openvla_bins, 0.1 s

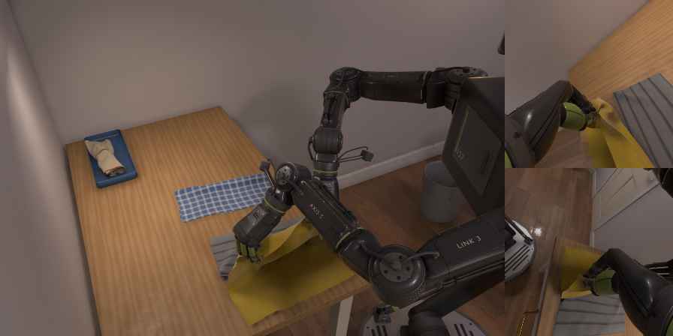R 189 144 1090, -6 69 72, 0 73 -69, 0, tips 14 40 125, 18 53 126, 5 51 126, -13 47 121, -28 49 110. L -3 200 1005, 5 79 61, 90 -30 32, 0, tips 14 -37 124, 20 -50 125, 4 -48 125, -13 -48 122, -28 -49 110. Base. Camera 1672, -4 -80 -60

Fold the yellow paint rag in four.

127 126 130 126 128 128 0 128 128 128 128 128 128 128 128 128 128 128 128 128 128 128 125 126 133 128 128 128 1 128 128 128 128 128 128 128 128 128 128 128 128 128 128 128 128 128 128
